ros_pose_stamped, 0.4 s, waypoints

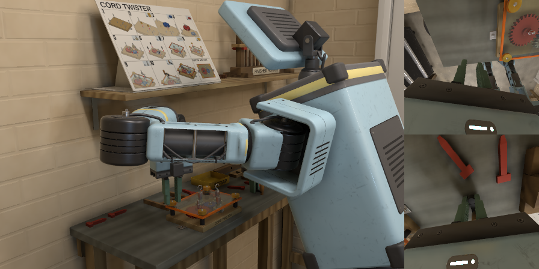R 411 -236 17, 0 0 -100, -3 -100 0, 15. L 387 244 128, 0 0 -100, -36 -93 0, 23. Base. Camera -363 1039 540, 61 -76 -21, -78 -63 -1
right_pose: {position: {x: 0.4112, y: -0.2365, z: 0.0166}, orientation: {x: -1.000, y: 0.017, z: 0.001, w: 0.001}}
right_gripper: {position: 0.0149}
left_pose: {position: {x: 0.3869, y: 0.2444, z: 0.1277}, orientation: {x: 0.983, y: -0.184, z: -0.001, w: 0.001}}
left_gripper: {position: 0.0232}
base: {forward: 0.0000, left: 0.0000, turn_left: 0.000}

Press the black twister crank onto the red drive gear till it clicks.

right_pose: {position: {x: 0.4112, y: -0.2365, z: 0.0164}, orientation: {x: -1.000, y: 0.017, z: 0.000, w: 0.001}}
right_gripper: {position: 0.0002}
left_pose: {position: {x: 0.3865, y: 0.2780, z: 0.1264}, orientation: {x: 0.989, y: -0.151, z: -0.004, w: 0.000}}
base: {forward: -0.0002, left: -0.0001, turn_left: 0.000}
